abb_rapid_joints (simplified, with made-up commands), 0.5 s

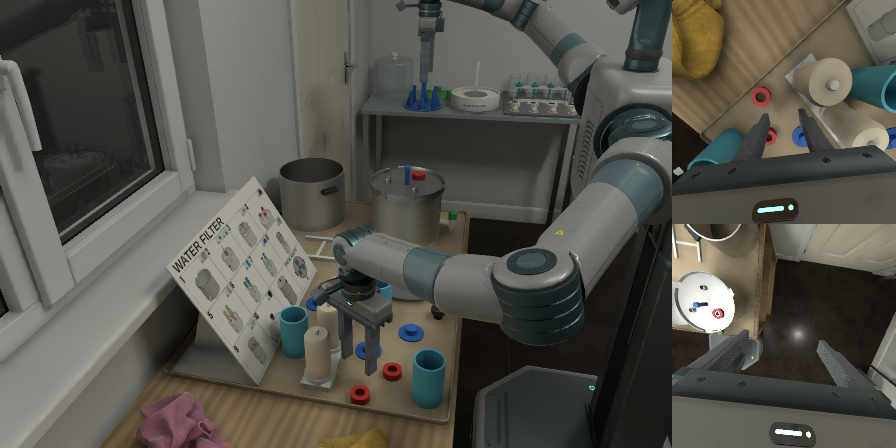R joints 130 66 -108 98 -71 106 -147, 525 -470 405, 0 0 -100, 0 -100 0, 128. L joints 75 67 -91 105 -99 78 -81, 540 433 52, 0 0 -100, 86 -52 0, 54. Torso joints 703. Base. Camera 362 1202 790, 24 -84 -48, -97 -25 -3
T_ROB_R: MoveAbsJ [130.0,65.5,-108.3,98.1,-71.3,105.8,-147.4], v10, fine, tool0;
T_ROB_R: g_MoveTo 128.0;
T_ROB_L: MoveAbsJ [75.5,66.6,-90.8,105.4,-99.4,77.7,-81.3], v10, fine, tool0;
T_ROB_L: g_MoveTo 53.8;
Set_torso [703.2];
Set_base [0.0,0.0,0.0];

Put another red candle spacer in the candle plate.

T_ROB_L: MoveAbsJ [73.7,70.2,-91.1,115.3,-102.2,77.3,-74.6], v100, fine, tool0;
